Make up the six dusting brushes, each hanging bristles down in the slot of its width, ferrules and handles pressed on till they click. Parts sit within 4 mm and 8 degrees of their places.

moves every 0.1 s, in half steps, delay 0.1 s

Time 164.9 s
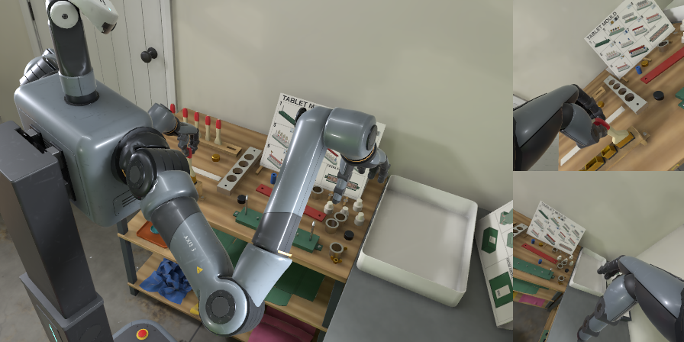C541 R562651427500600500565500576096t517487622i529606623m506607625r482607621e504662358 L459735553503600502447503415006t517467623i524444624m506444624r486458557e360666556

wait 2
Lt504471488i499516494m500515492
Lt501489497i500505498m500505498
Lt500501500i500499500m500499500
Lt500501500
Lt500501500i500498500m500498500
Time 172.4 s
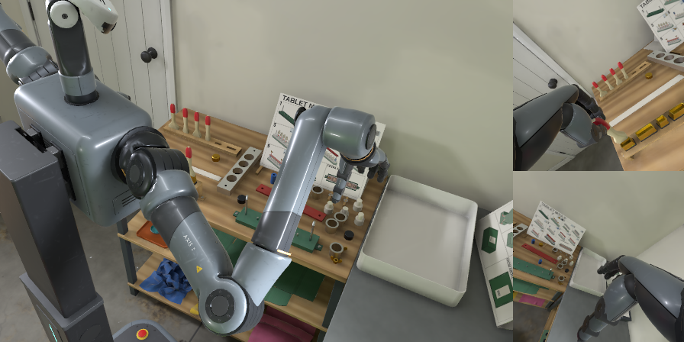C541 R562651428500600500565500576096t517487622i529606623m506607625r482607621e504662358 L398727582506600503457505410006t517466623i524443625m506443624r486457556e331614534

L500500497500502500500
L497512500500504500500
L496522502499506501500
L496522502
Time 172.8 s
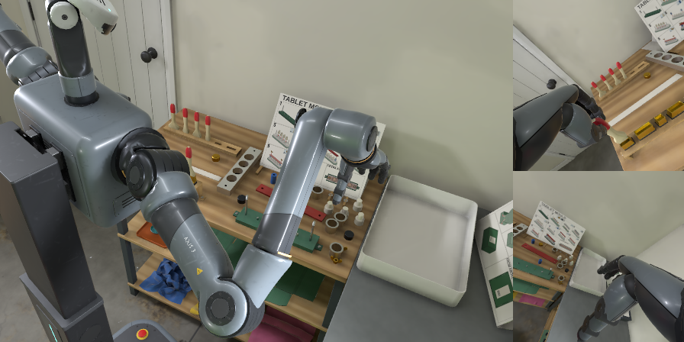C541 R562651427500600500565500576096t517487622i529606623m506607625r482607621e504662358 L398728582506600503455505411006t517466623i524443625m506443624r486457556e331614534

L499514501
L501508499
L500504497
L499506499
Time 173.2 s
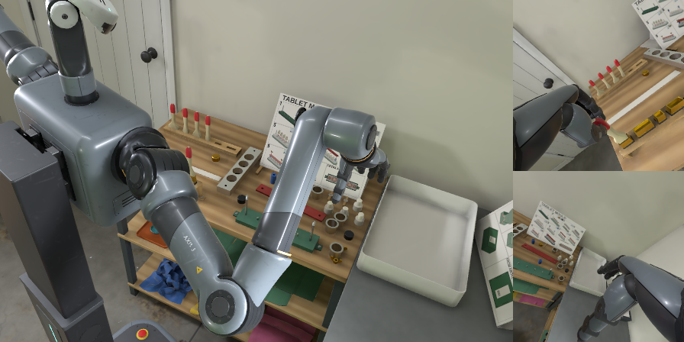C541 R562651427500600500565500576096t517487622i529606623m506607625r482607621e504662358 L398731582505600502454504411006t517466623i524443625m506443624r486457556e331617536

L499506501
L500508500
L500510500
L499510499500500500500t505463481i498523489
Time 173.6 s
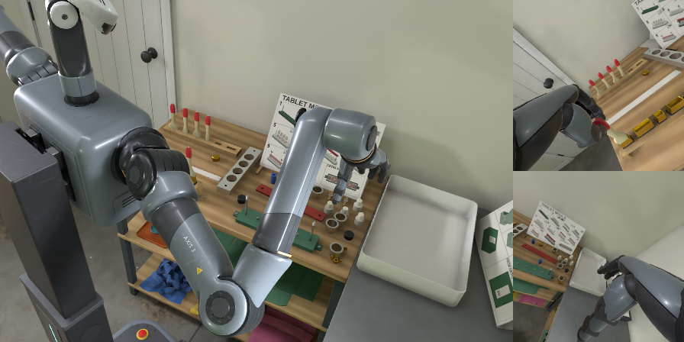C541 R562651427500600500565500576096t517487622i529606623m506607625r482607621e504662358 L398732582505600502454504411006t517466623i524443625m506443624r486457556e331618536

hold
hold
hold
L500500500
L500492500
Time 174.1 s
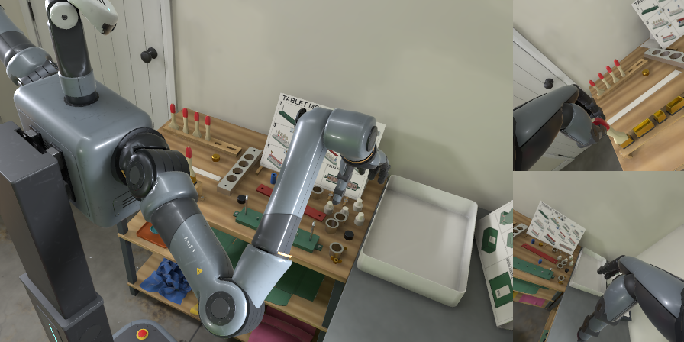C541 R562651427500600500565500576096t517487622i529606623m506607625r482607621e504662358 L398732582505600503454505411006t516466623i524443625m506443624r486457556e331618536

L500486500
L500482500
L500476500
L500474500
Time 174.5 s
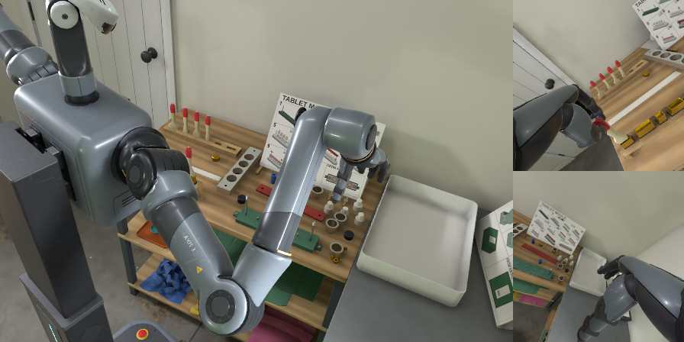C541 R562651428500600500565500576096t517487622i529606623m506607625r482607621e504662358 L397730582505600502454504411006t516466623i524443625m506443624r486457556e331615535

L500488500
L500504500
L499508501
hold
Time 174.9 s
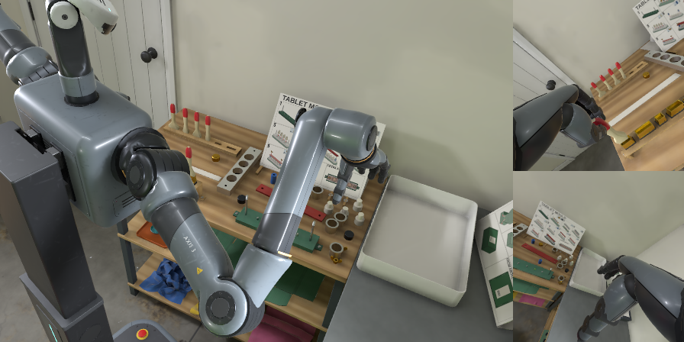C541 R562651427500600500565500576096t517487622i529606623m506607625r482607621e504662358 L398727582505600502454504411006t516466623i524443625m506443624r486457556e331613533

R500500500
hold
L501500499
L503510500501500501500
L501520501503498500500
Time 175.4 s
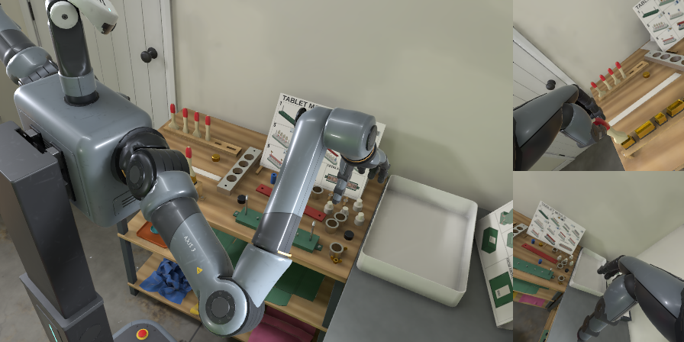C541 R562651427500600500565500576096t517487622i529606623m506607625r482607621e504662358 L397727582505600502454504411006t516466623i524443625m506443624r486457556e331614534

L500518500
L500512500
L499508499
L499506499
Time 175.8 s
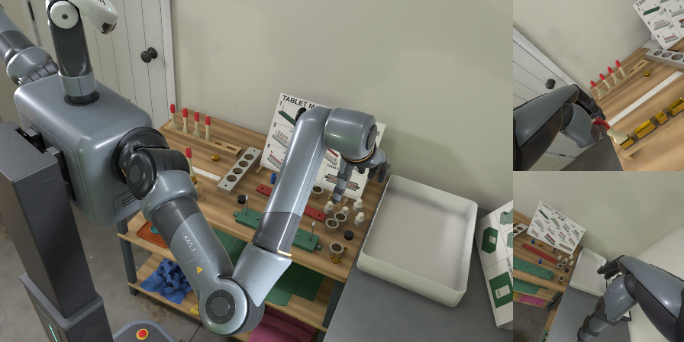C541 R562651428500600500565500576096t517487622i529606623m506607625r482607621e504662358 L398731582505600504455506411006t516466623i524443625m506443624r486457556e331617535

L500506500
L500508500
L500508500
L500506500
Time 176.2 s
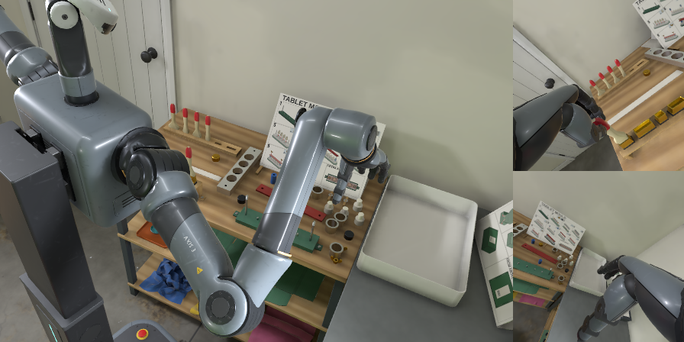C541 R562651427500600500565500576096t517487622i529606623m506607625r482607621e504662358 L398732582505600504455506411006t516466623i524443625m506443624r486457556e331618536

hold
hold
hold
L500508500
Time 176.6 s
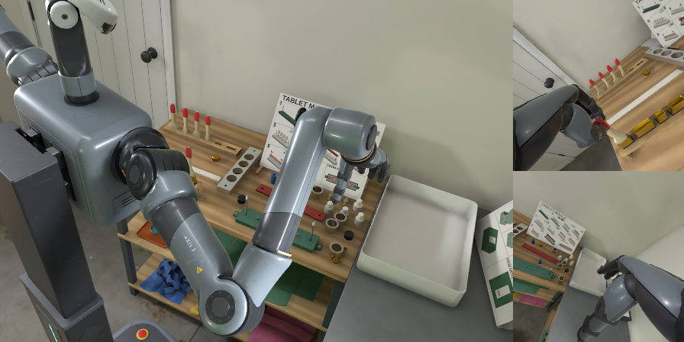C541 R562651427500600500565500576096t517487622i529606623m506607625r482607621e504662358 L398733582505600504455506411006t516466623i524443625m506443624r486457556e331619537

L500518500
L499522499
L499522499
L499526499
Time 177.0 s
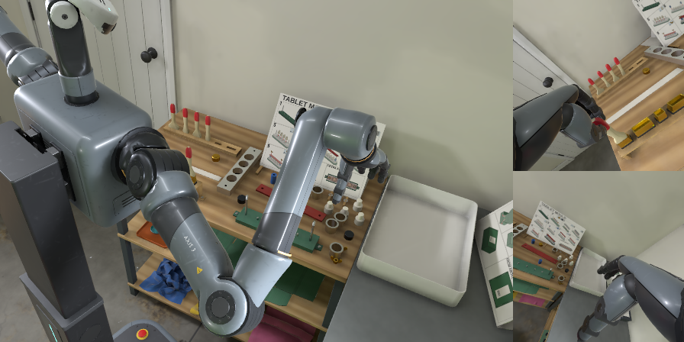C541 R562651427500600500565500576096t517487622i529606623m506607625r482607621e504662358 L398735582505600504455506411006t516466623i524443625m506443624r486457556e331621538

L499534499
L499534499t506463480i498522490
L496530499
L497510503
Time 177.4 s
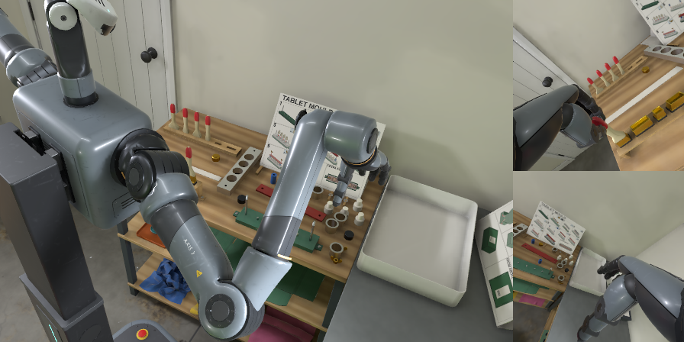C541 R562651426500600501565499576096t517487622i529606623m506607625r482607621e504662358 L398738582505600504455506411006t515466623i524443625m506443624r486457556e331623539

L499488501
L500476497
L500470497
L500474497
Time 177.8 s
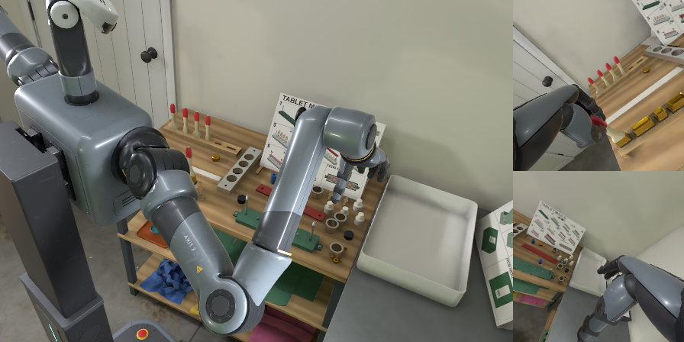C541 R562651428500600500565500576096t517487622i529606623m506607625r482607621e504662358 L398735582505600503455505411006t516466623i524443625m506443624r486457556e331621538

L501482501
L501490501
hold
hold
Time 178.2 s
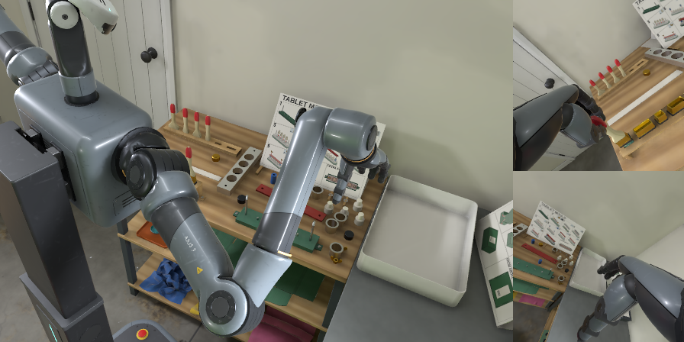C541 R562651427500600500565500576096t517487622i529606623m506607625r482607621e504662358 L398732582505600504455506411006t516466623i524443625m506443624r486457556e331618536

L500500500
L500502500
L501510499501504501500
L503518497503506503500
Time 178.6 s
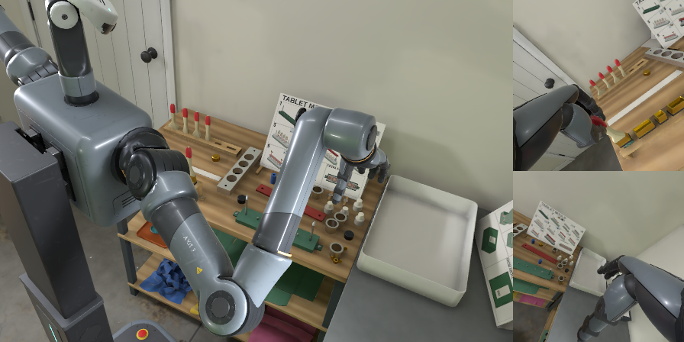C541 R562651427500600500565500576096t517487622i529606623m506607625r482607621e504662358 L398732582505600504454506411006t515466623i524443625m506443624r486457556e331618536

L501524499
L500524500
L500520500
L501514499
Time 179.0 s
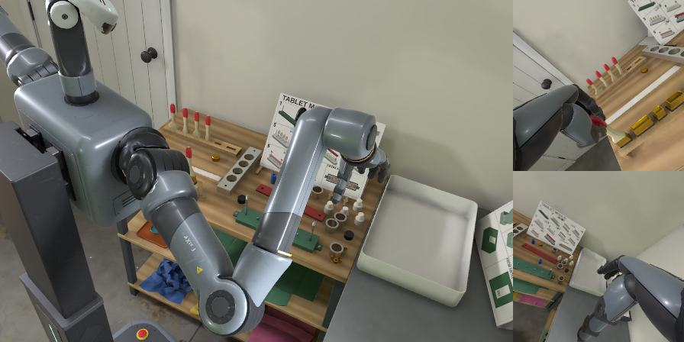C541 R562651427500600500565500576096t517487622i529606623m506607625r482607621e504662358 L398737582504600505452506412006t515466623i524443625m506443624r486457556e331622538

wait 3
L500504500
Lt505471488i499517493m500515492
Lt502489497i500506498m500505498
Lt500501500i500499500m500499500
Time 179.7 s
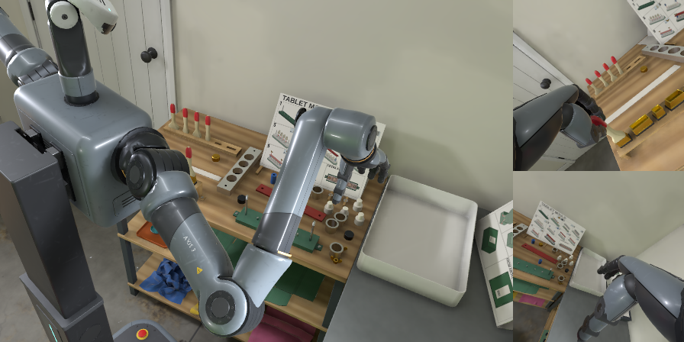C541 R562651427500600500565500576096t517487622i529606623m506607625r482607621e504662358 L398738582504600505452507412007t516466623i524443625m506443624r486457556e331624539

Lt500501500
Lt500501500i500498500m500498500
Lt500501500i500498500m500498500
Lt500504500i501493500m500494500r500501502
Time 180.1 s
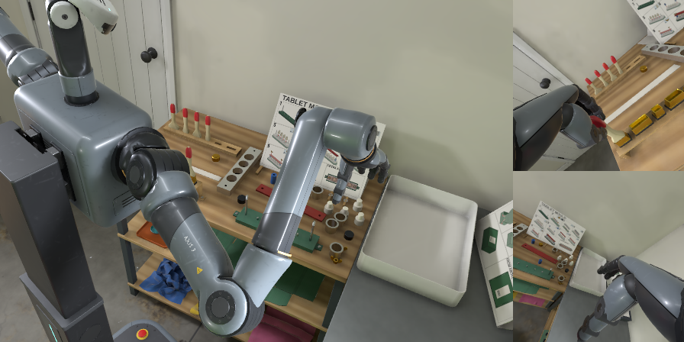C541 R562651427500600500565500576096t517487622i529606623m506607625r482607621e504662358 L398739582504600505452506412012t515469623i525440625m506441624r486457556e331624539

Lt501511500i501489500m500489500r500501505
Li501488499m500488500r500502506
Lr500502506
Lr500501505
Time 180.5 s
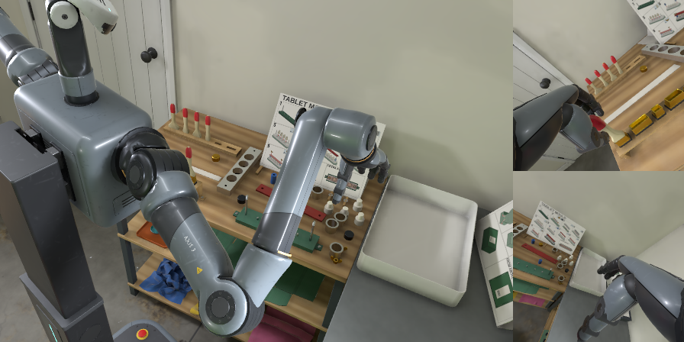C541 R562651427500600500565500576096t517487622i529606623m506607625r482607621e504662358 L398739582504600505452506412033t516478623i526429625m506429624r487459562e331624539

Li500499500r500500504
hold
L500498500
L500492500
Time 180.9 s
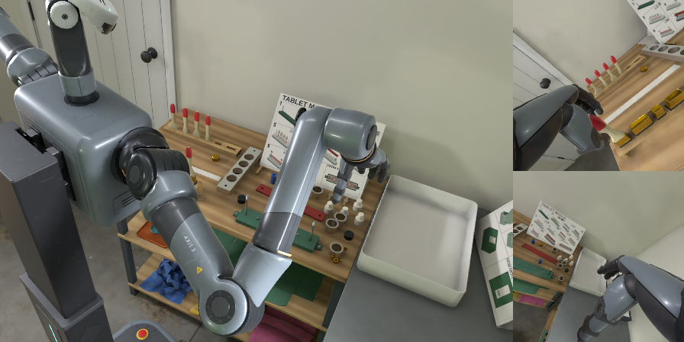C541 R562651427500600500565500576096t517487622i529606623m506607625r482607621e504662358 L398739582504600505452506412036t516480623i526427624m506427624r487460566e331624539

L500472500
L501452501
L512444514489498500500
L525448526479498500500
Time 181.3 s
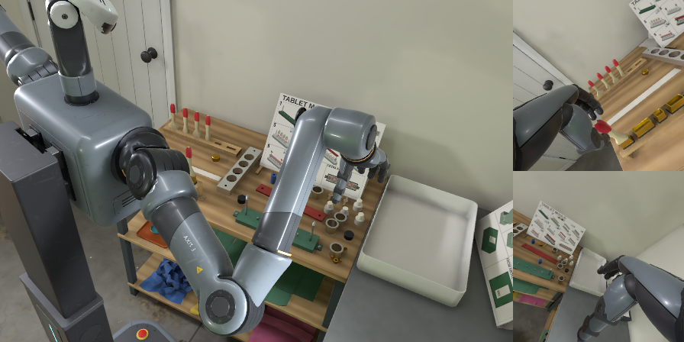C541 R562651428500600500565500576096t517487622i529606623m506607625r482607621e504662358 L398733582504600505452506412036t516480623i526427624m506427624r487460567e331619537

L531478534475500501500
L530510535475500504500
L529530537473498505500
L532530548478498504500
